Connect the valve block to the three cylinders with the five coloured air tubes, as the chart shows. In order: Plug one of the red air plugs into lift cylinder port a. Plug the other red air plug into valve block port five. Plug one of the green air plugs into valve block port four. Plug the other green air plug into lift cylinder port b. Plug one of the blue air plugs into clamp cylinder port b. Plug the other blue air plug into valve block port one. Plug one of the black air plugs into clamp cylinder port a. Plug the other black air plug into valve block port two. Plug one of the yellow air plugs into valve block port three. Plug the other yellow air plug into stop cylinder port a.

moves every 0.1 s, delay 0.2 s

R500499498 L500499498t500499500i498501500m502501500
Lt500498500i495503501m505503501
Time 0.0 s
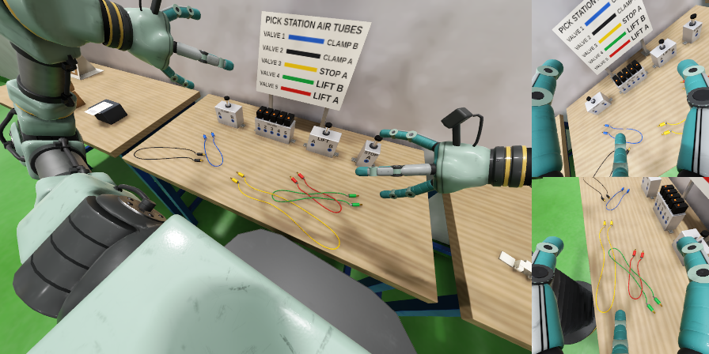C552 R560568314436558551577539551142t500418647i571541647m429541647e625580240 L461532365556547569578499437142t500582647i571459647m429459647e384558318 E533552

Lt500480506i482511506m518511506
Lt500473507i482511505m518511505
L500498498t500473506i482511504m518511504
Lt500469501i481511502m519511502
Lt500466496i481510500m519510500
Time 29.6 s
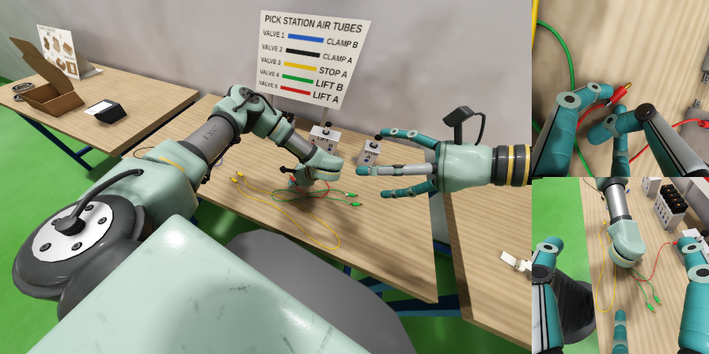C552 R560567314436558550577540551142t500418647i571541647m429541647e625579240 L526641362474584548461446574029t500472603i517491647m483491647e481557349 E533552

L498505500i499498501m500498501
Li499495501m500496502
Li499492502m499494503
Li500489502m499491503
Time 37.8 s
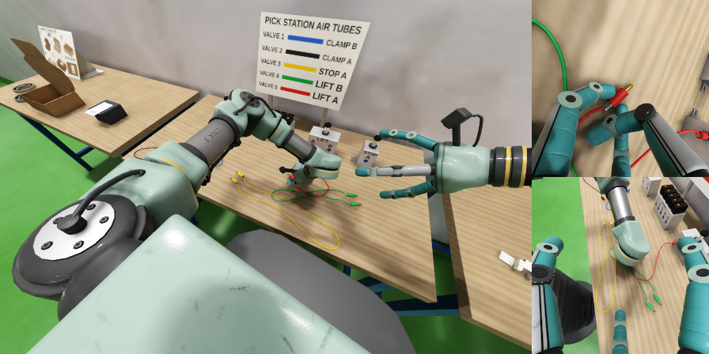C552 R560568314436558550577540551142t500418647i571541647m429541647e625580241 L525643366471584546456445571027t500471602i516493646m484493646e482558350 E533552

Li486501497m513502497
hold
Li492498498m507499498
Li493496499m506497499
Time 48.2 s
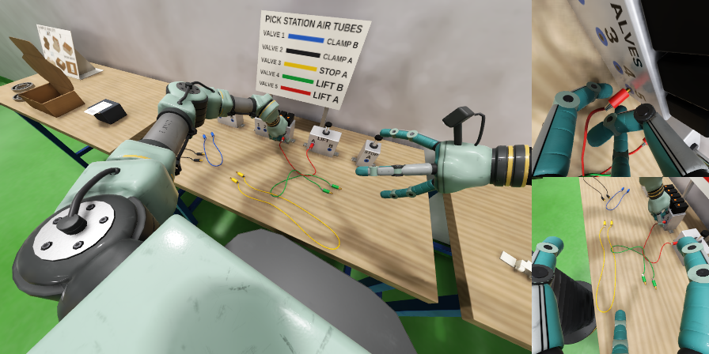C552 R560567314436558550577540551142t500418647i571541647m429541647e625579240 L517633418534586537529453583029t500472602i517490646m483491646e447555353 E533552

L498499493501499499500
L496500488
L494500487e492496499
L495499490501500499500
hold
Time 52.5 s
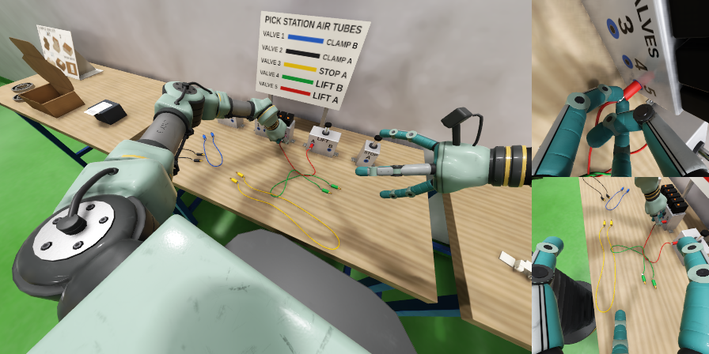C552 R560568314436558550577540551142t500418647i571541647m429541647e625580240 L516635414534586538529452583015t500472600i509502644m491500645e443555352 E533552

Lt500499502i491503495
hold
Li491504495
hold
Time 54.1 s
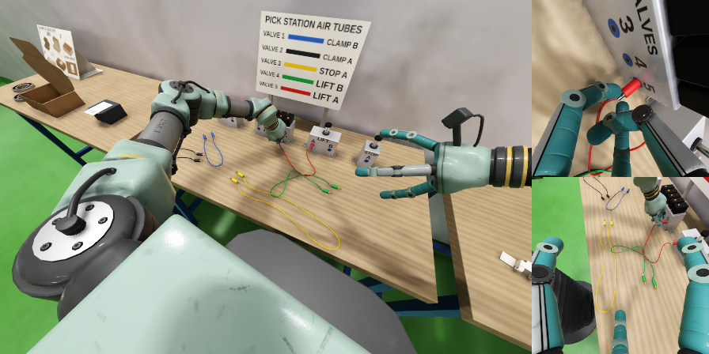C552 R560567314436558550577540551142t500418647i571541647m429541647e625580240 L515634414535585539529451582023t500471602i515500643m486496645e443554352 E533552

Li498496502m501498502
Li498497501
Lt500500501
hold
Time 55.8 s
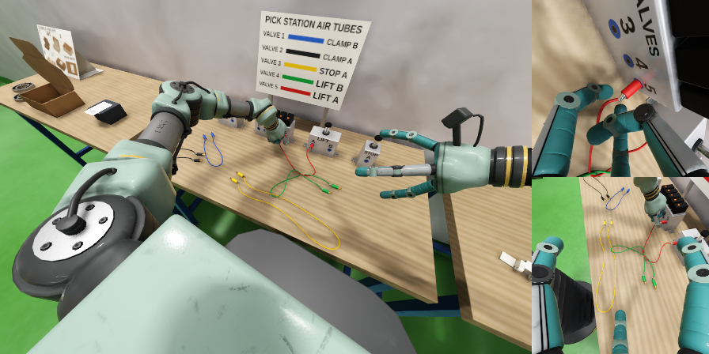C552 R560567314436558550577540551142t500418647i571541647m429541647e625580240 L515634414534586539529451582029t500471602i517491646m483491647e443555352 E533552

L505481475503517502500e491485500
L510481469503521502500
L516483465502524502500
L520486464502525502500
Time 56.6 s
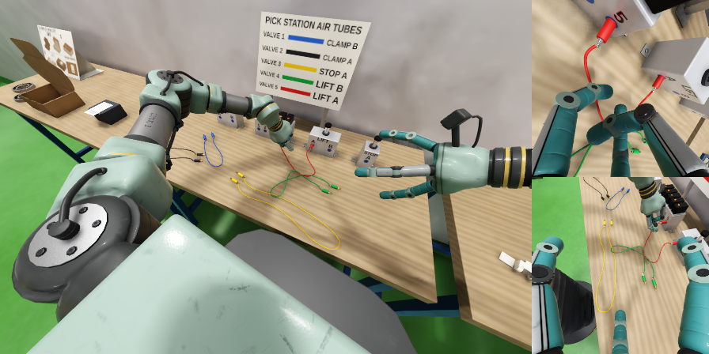C552 R560568314436558550577540551142t500418647i571541647m429541647e625580240 L525626396546585525563449558029t500471602i517490646m483491647e439548352 E533552

L530496465502525500500
L530498465502525500500
L530499466502525500500
L530501466502525500500
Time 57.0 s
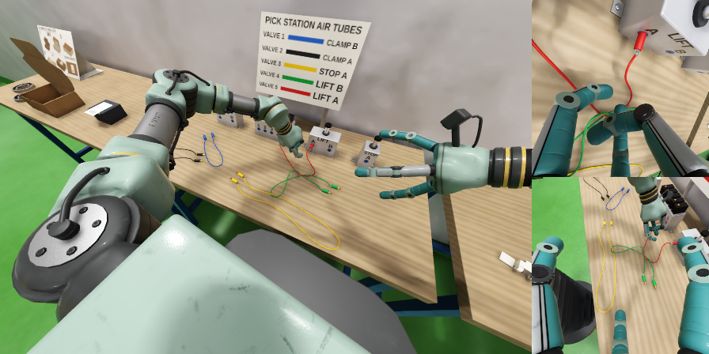C552 R560568314436558550577540551142t500418647i571541647m429541647e625580240 L535625385551585513577448536029t500471602i517490646m483491647e444549353 E533552

L531502467502525500500
L531504467502525499500
L531505469502525499500
L530507470503525499500
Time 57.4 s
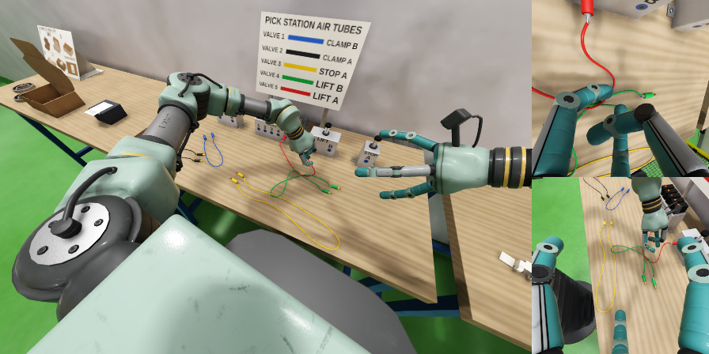C552 R560568314436558550577540551142t500418647i571541647m429541647e625580240 L544626375552585501584448514029t500471602i517490646m483491647e449550353 E533552

L529509471503525499500
L528512472503525499500
L526515475502524498500
L522518478502522498500
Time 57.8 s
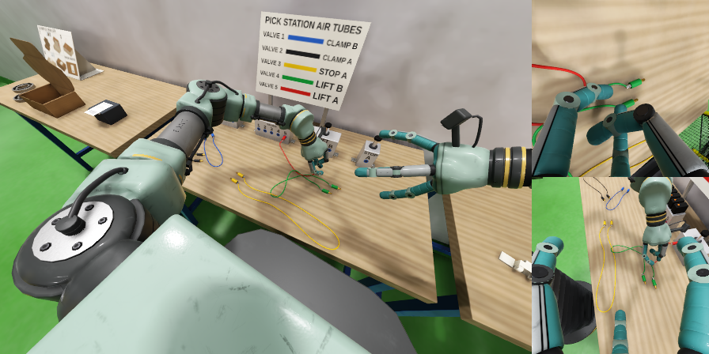C552 R560568314436558550577540551142t500418647i571541647m429541647e625580240 L556630364551585487583447484029t500471602i517490646m483491647e462556353 E533552

L515517485502517498500
L509514491502512498500
hold
hold
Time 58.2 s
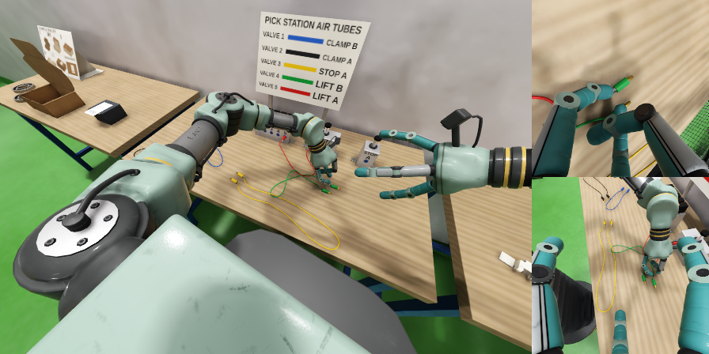C552 R560568314436558550577540551142t500418647i571541647m429541647e625580240 L562636358549584477577446465029t500471602i517490646m483491647e470562351 E533552

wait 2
L499499499
hold
L499500500
hold
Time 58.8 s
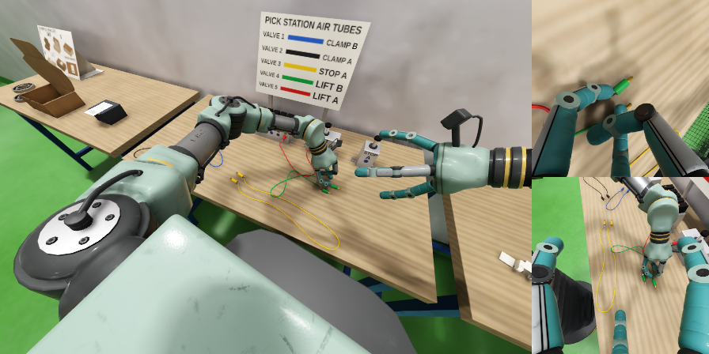C552 R560568314436558550577540551142t500418647i571541647m429541647e625580240 L563637358549584477576446464029t500471602i517490646m483491647e471563351 E533552

hold
hold
L501502496500501500500
L504506494
L508510492500502500500
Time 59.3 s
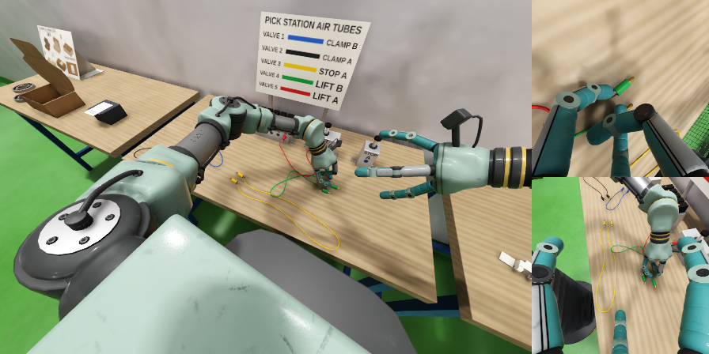C552 R560568314436558550577540551142t500418647i571541647m429541647e625580240 L563637358549584477576446464029t500471602i517490646m483491647e471563351 E533552

L510511492
L509510493
L506510494
L503508496
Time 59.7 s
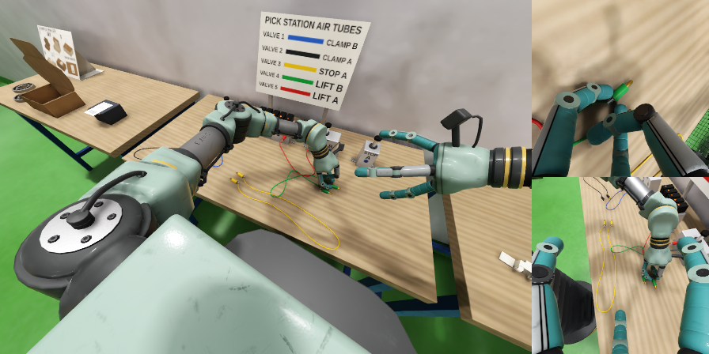C552 R560568314436558550577540551142t500418647i571541647m429541647e625580240 L566641356549584476575446462029t500471602i517490646m483491647e474566349 E533552

L500507498m499499500
Li500499501m498497501
Li500497502m496495502
Li500495503m495492503
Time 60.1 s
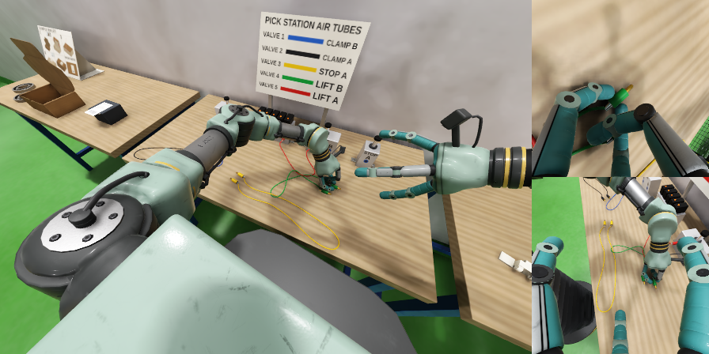C552 R560568314436558550577539551142t500418647i571541647m429541647e625580240 L567643356549584476575445462026t500471602i516493645m485493645e476568349 E533552

Li500493503m494489503
Li501491504m494487504
Li490501500m510499501
Li487505496m512503498
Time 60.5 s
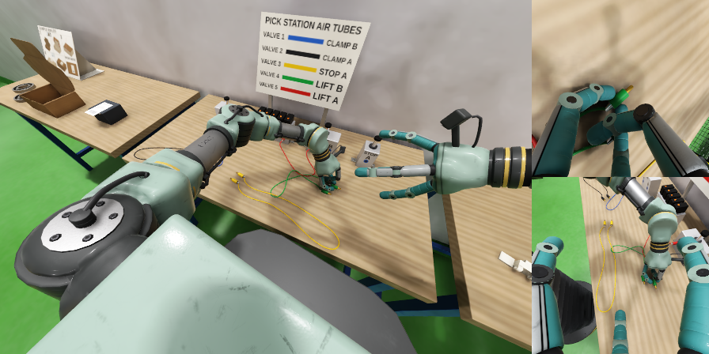C552 R560568314436558550577540551142t500418647i571541647m429541647e625580240 L568643356549584476575445462027t500471602i514492646m483492646e476568349 E533552

Li488505496m512503497
Li492500497m507498498
Li492497498m506495499
Li493497498m505495500
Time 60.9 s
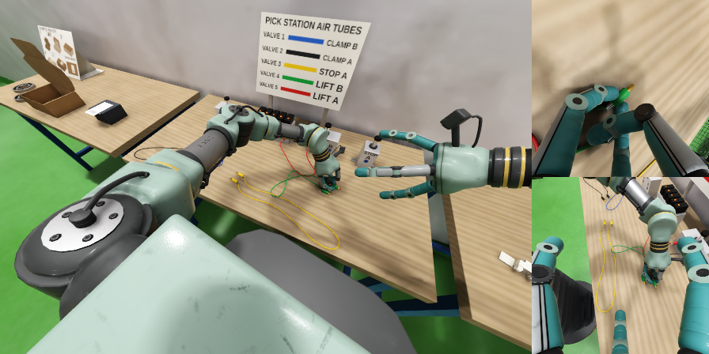C552 R560568314436558550577540551142t500418647i571541647m429541647e625580240 L567643356549584476575445462021t500471602i511496647m487495646e476568349 E533552

Lm505495500
Lt500500499i494497499
Lm504495501
hold
Lt500500501i495497499m503495501
hold
Lm502495501
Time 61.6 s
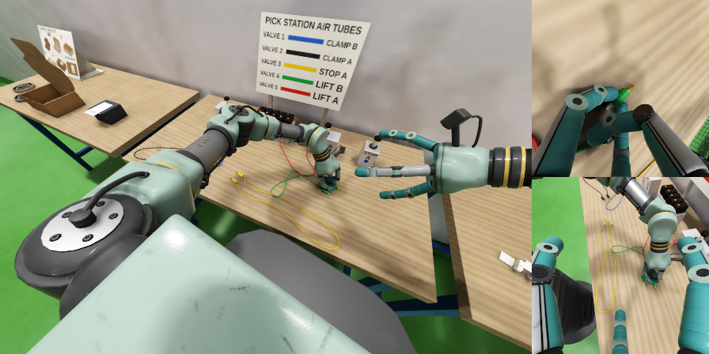C552 R560568314436558550577540551142t500418647i571541647m429541647e625580240 L567643356549584476575445462021t500471602i511495647m486494647e476568349 E533552

Li495497499
Lt500501498i486505494m511502497
Li483507490m517506491
hold
Li484503491m516502492
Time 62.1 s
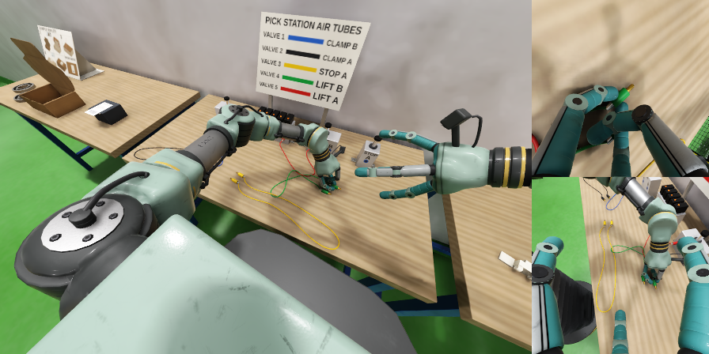C552 R560568314436558550577540551142t500418647i571541647m429541647e625580240 L567643356549584476575445462020t500472602i511496647m487495647e476568349 E533552

Li484501492m516500493
Li485500493m516499494
Lt500499501
Lt500499502i484500493
hold
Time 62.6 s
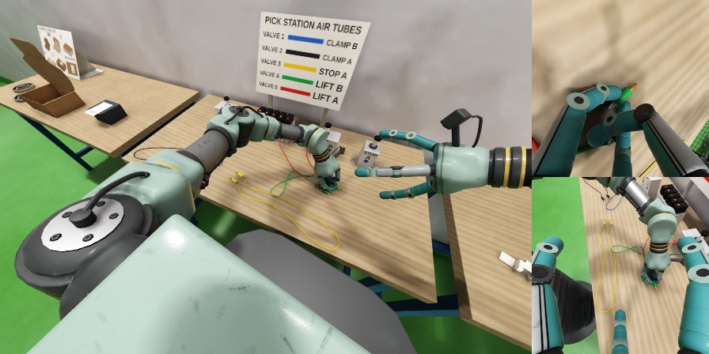C552 R560568314436558550577540551142t500418647i571541647m429541647e625580240 L567644356549584476575446462019t500472601i511499646m487498645e476568349 E533552

hold
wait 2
L497492499499497501500
L495483501499493501500
L488473508498486502500
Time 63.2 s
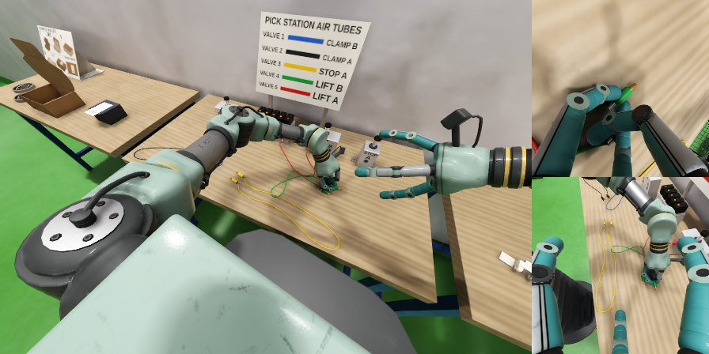C552 R560568314436558550577540551142t500418647i571541647m429541647e625580240 L567644356549584476575446462019t500471603i511499646m487498646e476568349 E533552

L481468514498481502500
L474469520498478501500e470472510
L469474523498477501500
L466479526498477501500
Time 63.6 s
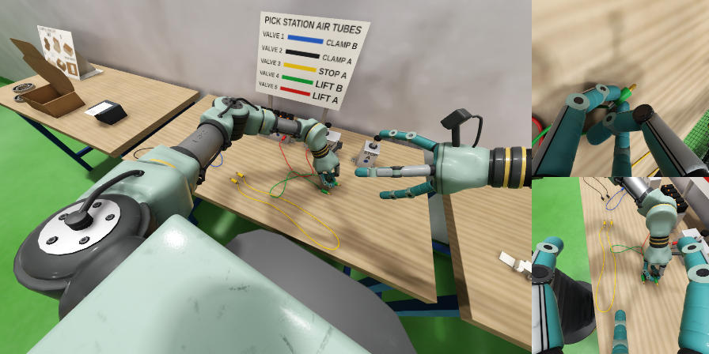C552 R560568314436558550577540551142t500418647i571541647m429541647e625580240 L563636359550584482581447476020t500471603i511498646m487497646e468560352 E533552

L467484526497478501500
L476489519498485501500
hold
hold
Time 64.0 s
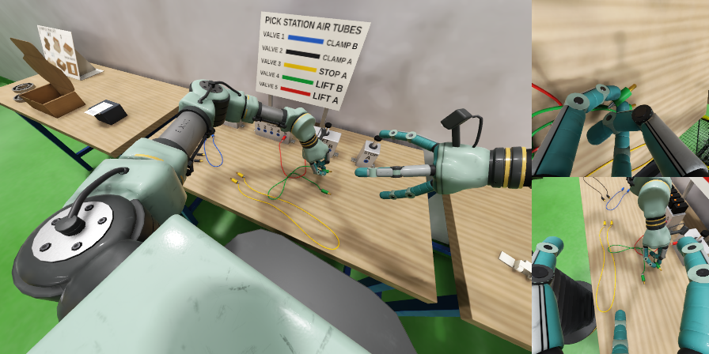C552 R560568314436558550577540551142t500418647i571541647m429541647e625580240 L553629368553585494585447500020t500471603i511498646m487496646e457553353 E533552

hold
hold
hold
hold
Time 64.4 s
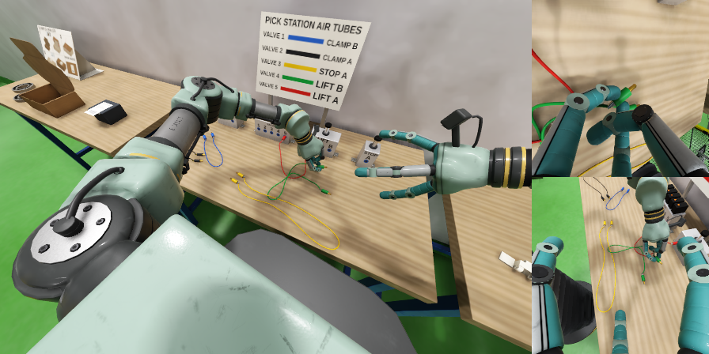C552 R560568314436558550577540551142t500418647i571541647m429541647e625580240 L551629369553585495585447503020t500471603i511498646m487496646e456553353 E533552

L487495509500492500500
L475493519499484500500
L464491529498478500500
L462492530498477500500
L462494532498477500500
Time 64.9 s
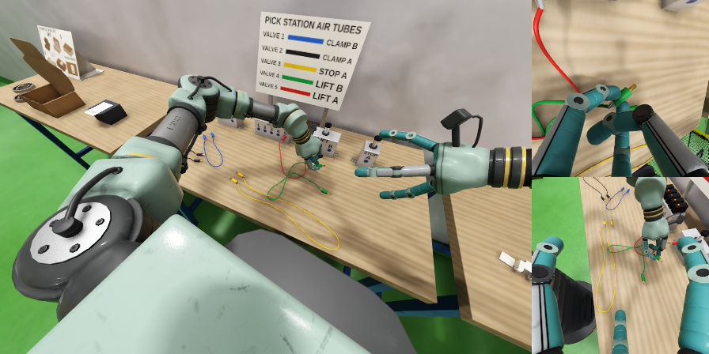C552 R560568314436558550577540551142t500418647i571541647m429541647e625580240 L546628373553585500584448513020t500471603i511498646m487496646e450551353 E533552

L463496532498477500500
L463497532498477500500e480495498
L463498532498477500500
L463500532498477500500
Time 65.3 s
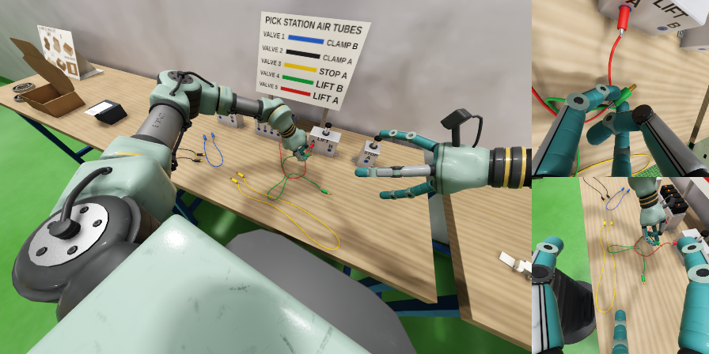C552 R560568314436558550577540551142t500418647i571541647m429541647e625580240 L533626385551585512577448536020t500471603i511498646m487496646e441549353 E533552

L464501533498477500500
L465502533498477499500
L467504532498476499500
L469507532499476499500
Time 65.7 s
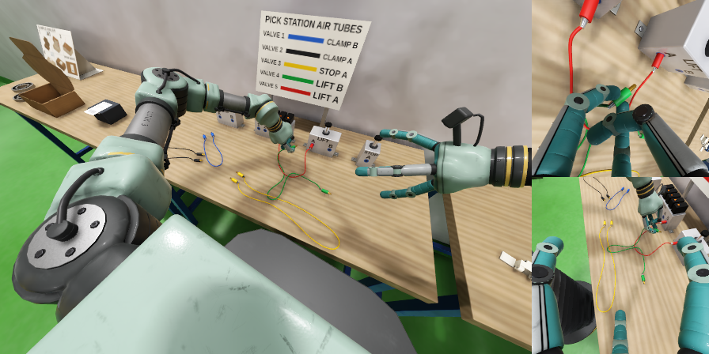C552 R560567314436558550577540551142t500418647i571541647m429541647e625579240 L521626396547585523565449557020t500471603i511498646m487496646e435548351 E533552

L472509531499477499500
L476511530498478499500
L481512527498479498500
L489512520498483498500
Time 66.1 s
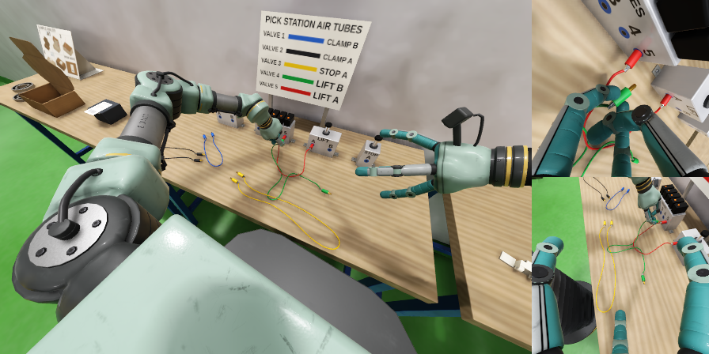C552 R560567314436558550577540551142t500418647i571541647m429541647e625579240 L511628406541585532548450572020t500471603i511498646m487496646e433549351 E533552

L494510513499488499500
L499505506
hold
L501499499501499500500
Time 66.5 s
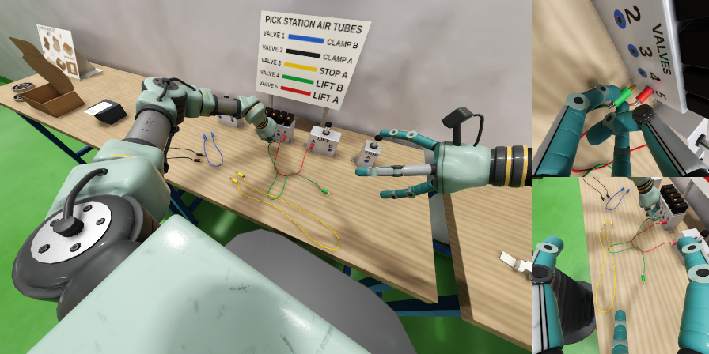C552 R560567314436558550577540551142t500418647i571541647m429541647e625579240 L506633415535585538530451582020t500471603i511498646m487496646e436553351 E533552

hold
L500498498
hold
hold
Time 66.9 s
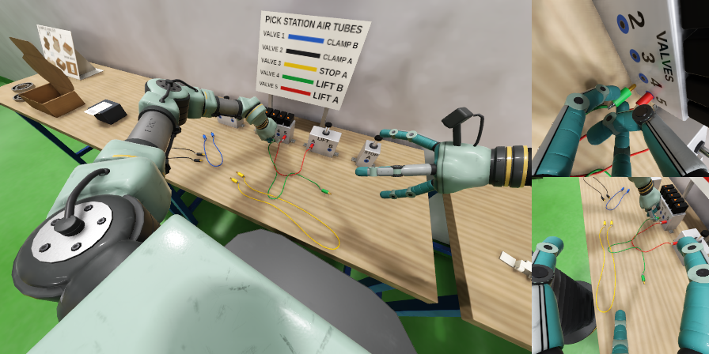C552 R560567314436558550577540551142t500418647i571541647m429541647e625579240 L506634416535585539529451582020t500471603i511498646m487496646e436553351 E533552

hold
hold
hold
hold
hold
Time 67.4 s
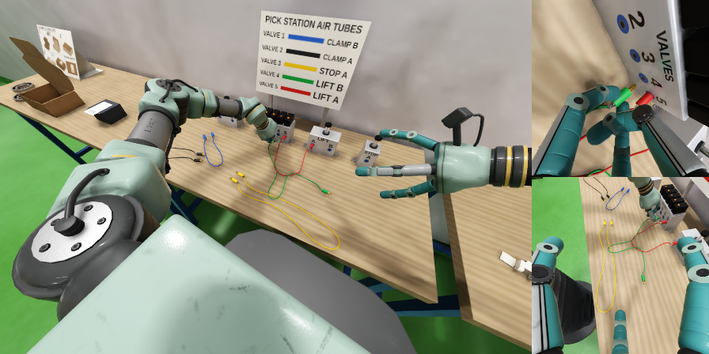C552 R560567314436558550577540551142t500418647i571541647m429541647e625579240 L506634416535585539529450582020t500471603i511498646m487496646e436553351 E533552

hold
hold
hold
hold
hold
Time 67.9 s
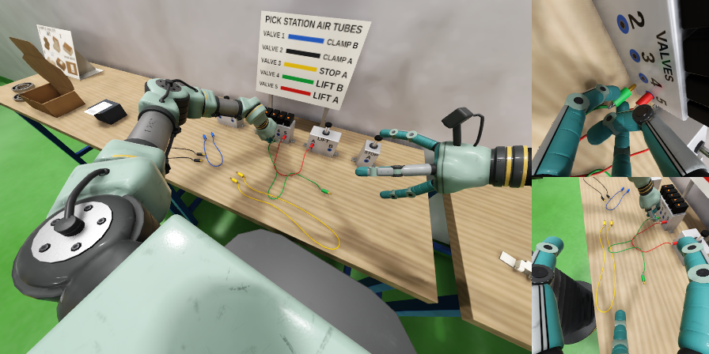C552 R560567314436558550577540551142t500418647i571541647m429541647e625579240 L506634416535585539529450582020t500471603i511498646m487496647e436553351 E533552

hold
L501497501500499500500
L502497504500498500500
L503496505
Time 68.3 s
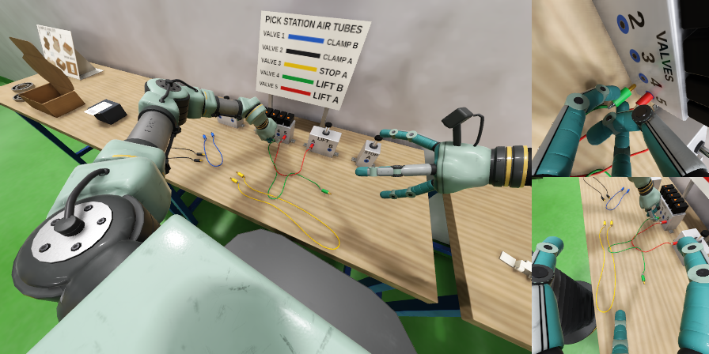C552 R560567314436558550577540551142t500418647i571541647m429541647e625579240 L506634416535585539529450582020t500471603i511498646m487496647e436553351 E533552

L503497504500498500500
L502497504
L503498503
L503498504
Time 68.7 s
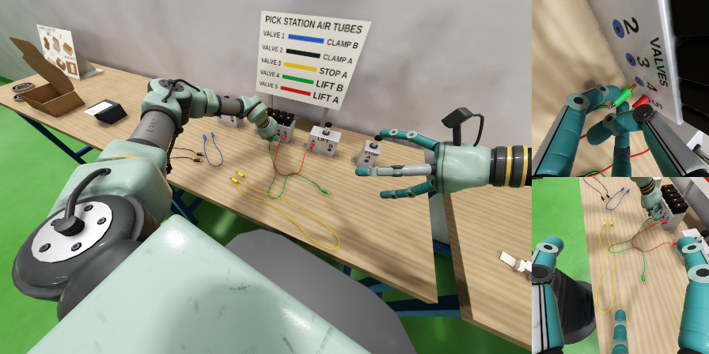C552 R560567314436558550577540551142t500418647i571541647m429541647e625579240 L506633417534585540527451583020t500471603i511498646m487496647e437553352 E533552

L503498504
hold
hold
hold
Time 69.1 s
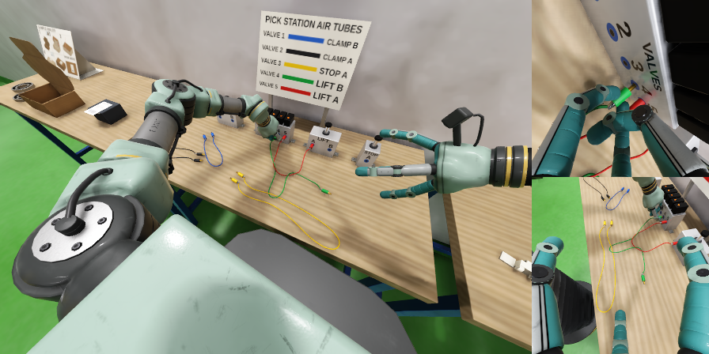C552 R560567314436558550577540551142t500418647i571541647m429541647e625579240 L508633420534585540527451583020t500471603i511497646m487496647e440554352 E533552

hold
hold
hold
L501498498
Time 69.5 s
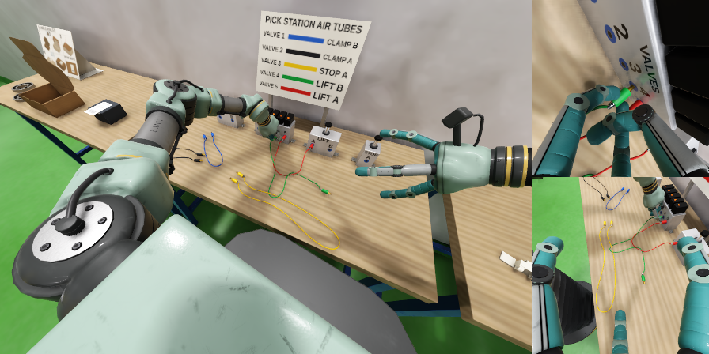C552 R560567314436558550577540551142t500418647i571541647m429541647e625579240 L508633420534585540527451583020t500471603i511497646m487496647e440554352 E533552

hold
hold
hold
hold
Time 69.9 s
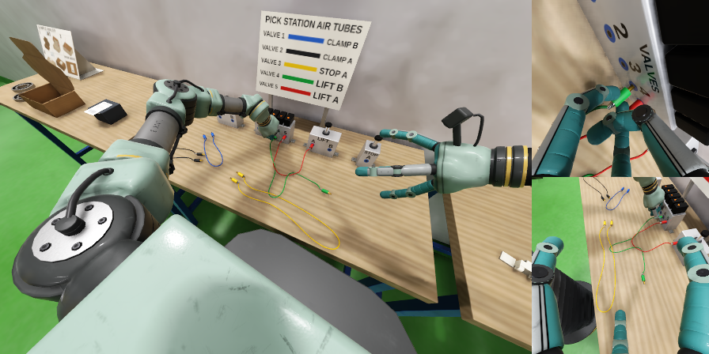C552 R560567314436558550577540551142t500418647i571541647m429541647e625579240 L508633420534585540527451583020t500471603i511497646m487496647e440554352 E533552

L501498500
L501498501500500499500
L500498502497500493500
L499498502495500488500
L500498502498500494500e502504500
L502498501504500506500
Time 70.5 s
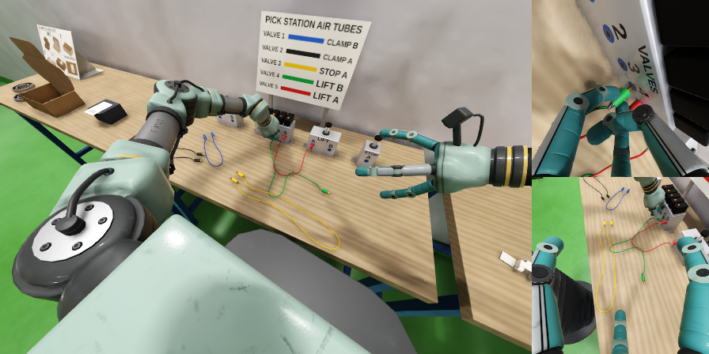C552 R560567314436558550577540551142t500418647i571541647m429541647e625579240 L508633420537585538525451584020t500471603i511496646m487495647e439556352 E533552

L505497500509500516500
L506496500509500518500
L504497501504500508500
L501497503498500496500
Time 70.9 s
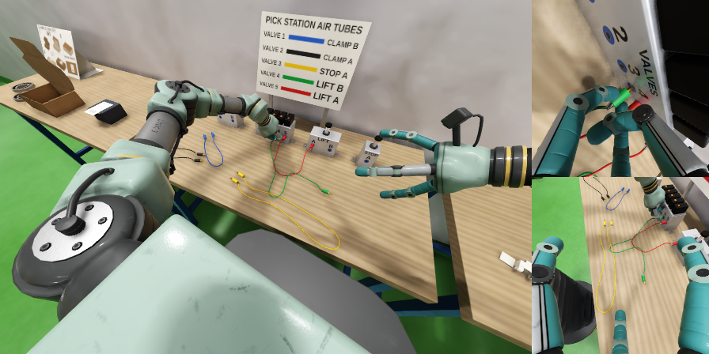C552 R560568314436559550577539551142t500418647i571541647m429541647e626580240 L508633421534585540526451583020t500471603i511496646m487494647e442553352 E533552

L498499503496500491500
L498498502
L499498500500500497500
hold
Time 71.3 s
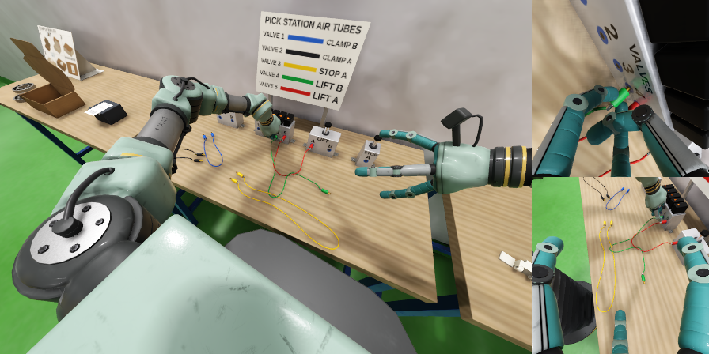C552 R560568314436558550577540551142t500418647i571541647m429541647e625580240 L508633421531586540528451583021t500471603i511495646m487494647e443553353 E533552

hold
hold
Li503498499m496498500
L500498500i507496499m493496500
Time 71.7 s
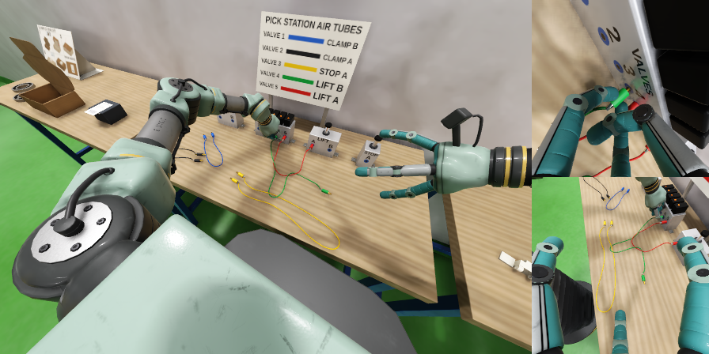C552 R560568314436558550577540551142t500418647i571541647m429541647e625580240 L509633421534585540527451583021t500471603i511495646m487494647e442553353 E533552

Lt500501498i507496499m492495499
Li508495500m493496500
Li503498501m500499500
Li500499501m503501500
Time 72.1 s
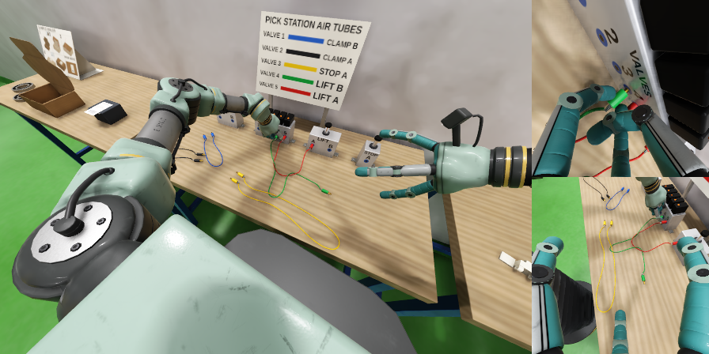C552 R560568314436558550577540551142t500418647i571541647m429541647e625580240 L509633422534585540527450583030t500472602i516491645m481491646e442553352 E533552

Li498501501
Lm503501500
Lt500499501
Lt500499502
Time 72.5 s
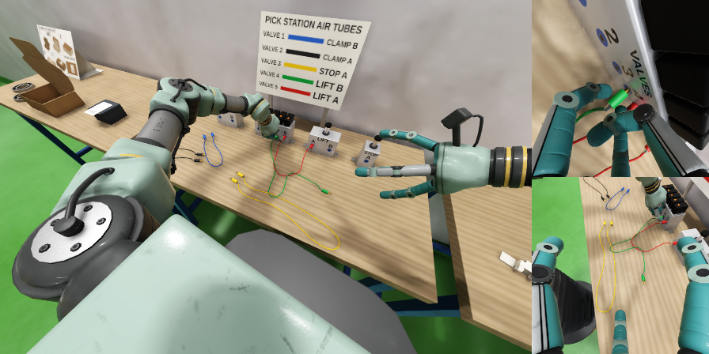C552 R560568314436558550577540551142t500418647i571541647m429541647e625580240 L509633422534585540527450583029t500472601i517490647m482491647e442553352 E533552

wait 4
L500498497
hold
hold
hold
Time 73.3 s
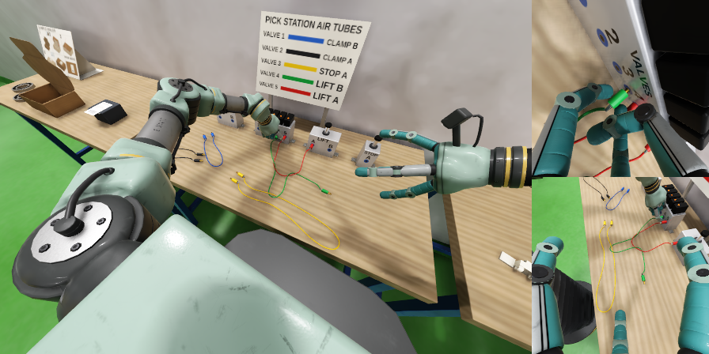C552 R560568314436558550577540551142t500418647i571541647m429541647e625580240 L509633421534585540527450583029t500471603i517491647m483491647e442553352 E533552

hold
L498500493500501500500
L497501488499502500500
L496502486499503500500
L497500489
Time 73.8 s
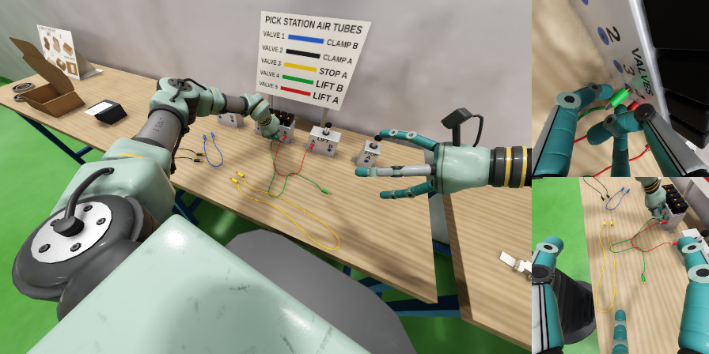C552 R560568314436558550577540551142t500418647i571541647m429541647e625580240 L508633420534585540527451583029t500471603i517491647m483491647e441553352 E533552

hold
hold
hold
Li492504500m508504501
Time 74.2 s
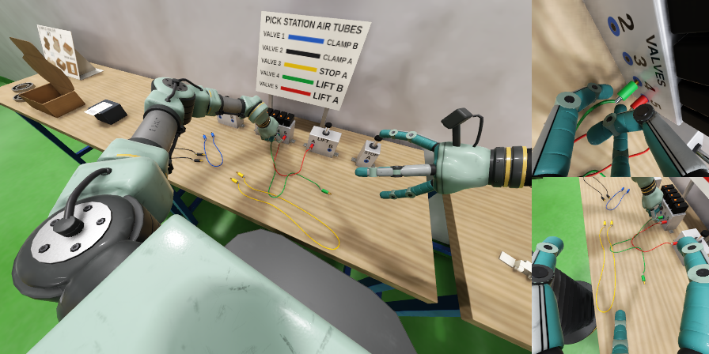C552 R560568314436558550577540551142t500418647i571541647m429541647e625580240 L508634418535585539529451582029t500471603i517491647m483491647e439553352 E533552

Li489506498m511506498
Li489506497m512506496
Li490506496m510505495
Li489506495m514507492
Li487507493m516507490
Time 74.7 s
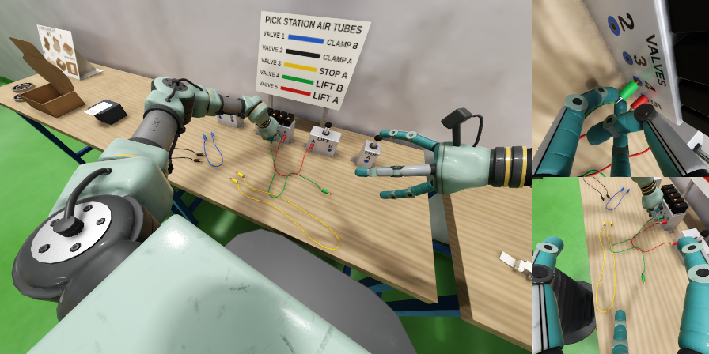C552 R560568314436558550577540551142t500418647i571541647m429541647e625580240 L508634418535585538529451582018t500471603i510495646m490495646e439553352 E533552

Li487506493
Li487504494
Lt500501498
Lm515504491
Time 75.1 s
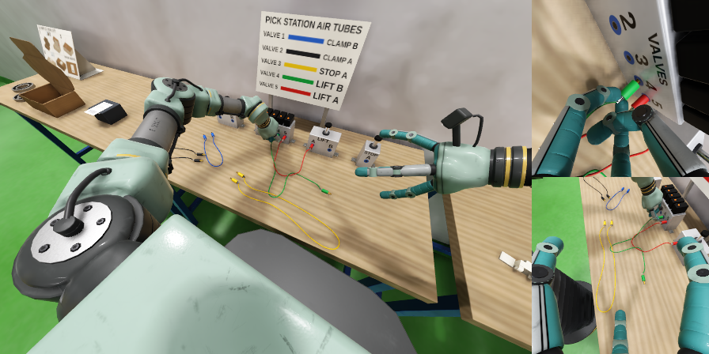C552 R560568314436558550577540551142t500418647i571541647m429541647e625580240 L507634417535586538529451582015t500472601i509498646m491497645e439553352 E533552

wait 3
L502498503
L503498507501500500500
L504497510
L505496511
